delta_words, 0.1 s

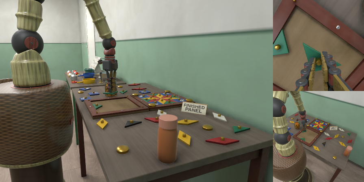R -160 267 1192, 1 100 -1, 50 1 87, 12. Base. Camera 371, 0 23 97, 100 0 0

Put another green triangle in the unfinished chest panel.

R left 15 down 22 away 40 tipaway 1 cw 4 close 12
